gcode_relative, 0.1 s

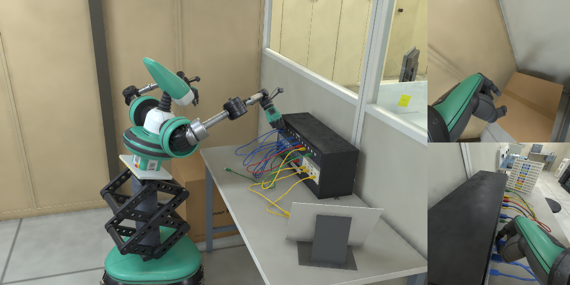R 692 -263 958, 46 -21 -86, -44 -90 -2, 0, tips 5 40 121, 15 61 126, 7 45 63, -10 43 56, -22 42 51. L 487 345 964, 14 -17 -97, -76 -65 0, 14, tips 15 -27 124, 15 -68 126, 6 -43 74, -10 -40 66, -21 -39 59. Base. Camera -694 -1768 1776, 48 77 -41, 85 -53 0

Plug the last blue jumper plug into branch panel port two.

T1 G91 G1 X-0.9 Y0.3 Z0.8
T1 M100 (thumb) 0.2 -2.2 0.1
T1 M100 (index) 0.0 2.2 0.1
T2 G91 G1 X0.0 Y0.0 Z0.0 A0.0 B0.0 C0.0 S13.9
M100 (base) 0.6 -0.1 0.0
